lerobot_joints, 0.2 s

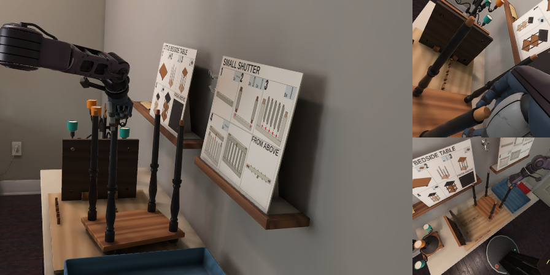R joints 94 60 -103 99 113 -50 -40, 492 -190 415, 0 -1 -100, 37 93 -1, 16, tips 12 19 105, 13 59 106, 6 36 62, -8 33 54, -19 33 48. Torso joints 901. Base. Camera 271 -1473 707, 36 91 -23, 93 -35 9
{"j1.pos": 93.9, "j2.pos": 60.3, "j3.pos": -102.8, "j4.pos": 98.6, "j5.pos": 112.9, "j6.pos": -50.2, "j7.pos": -39.8, "grip.pos": 20, "thumb_x.pos": 12.4, "thumb_y.pos": 19.4, "thumb_z.pos": 104.8, "index_x.pos": 12.5, "index_y.pos": 59.2, "index_z.pos": 105.7, "middle_x.pos": 5.5, "middle_y.pos": 36.4, "middle_z.pos": 61.6, "ring_x.pos": -8.2, "ring_y.pos": 33.5, "ring_z.pos": 54.4, "little_x.pos": -18.5, "little_y.pos": 33.3, "little_z.pos": 48.1, "t1.pos": 901.2, "forward.pos": 0.0, "left.pos": 0.0, "turn_left.pos": 0.0}

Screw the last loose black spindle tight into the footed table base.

{"j1.pos": 88.9, "j2.pos": 53.2, "j3.pos": -95.9, "j4.pos": 84.7, "j5.pos": 125.2, "j6.pos": -69.4, "j7.pos": -73.3, "grip.pos": 8, "thumb_x.pos": 12.4, "thumb_y.pos": 25.2, "thumb_z.pos": 104.8, "index_x.pos": 12.5, "index_y.pos": 52.4, "index_z.pos": 105.7, "middle_x.pos": 5.5, "middle_y.pos": 36.5, "middle_z.pos": 62.4, "ring_x.pos": -8.3, "ring_y.pos": 33.6, "ring_z.pos": 54.6, "little_x.pos": -18.2, "little_y.pos": 32.3, "little_z.pos": 50.5, "t1.pos": 901.1, "forward.pos": 0.0, "left.pos": 0.0, "turn_left.pos": 0.0}
